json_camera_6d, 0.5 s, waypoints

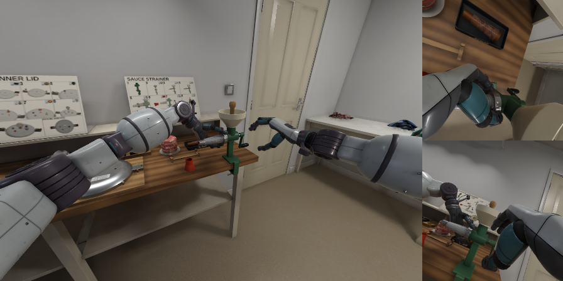R 211 -13 641, -55 36 76, -29 -93 23, 76, tips 21 9 153, 30 106 155, 6 106 155. L 56 -14 735, 97 24 5, 20 -65 -73, 51, tips 23 -18 153, 30 -90 154, 6 -90 154. Base. Head -4 23. Camera 1265, 0 -92 -39
{"right": {"position": [0.211, -0.013, 0.641], "rotation": [-0.786, 0.094, -0.611, -0.289, -0.930, 0.228], "gripper": 0.076, "thumb": [0.021, 0.009, 0.153], "index": [0.030, 0.106, 0.155], "middle": [0.006, 0.106, 0.155]}, "left": {"position": [0.056, -0.014, 0.735], "rotation": [0.141, -0.723, 0.676, 0.198, -0.649, -0.735], "gripper": 0.051, "thumb": [0.023, -0.018, 0.153], "index": [0.030, -0.090, 0.154], "middle": [0.006, -0.090, 0.154]}, "base": [0.000, 0.000, 0.000], "head": [-0.066, 0.403]}

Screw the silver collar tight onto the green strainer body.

{"right": {"position": [0.211, -0.014, 0.640], "rotation": [-0.789, 0.097, -0.606, -0.287, -0.931, 0.225], "gripper": 0.076, "thumb": [0.021, 0.009, 0.153], "index": [0.030, 0.106, 0.155], "middle": [0.006, 0.106, 0.155]}, "left": {"position": [0.058, -0.013, 0.733], "rotation": [0.307, -0.932, 0.191, 0.388, -0.061, -0.920], "gripper": 0.036, "thumb": [0.024, -0.051, 0.147], "index": [0.029, -0.071, 0.150], "middle": [0.007, -0.081, 0.152]}, "base": [0.000, 0.000, 0.000], "head": [-0.065, 0.403]}
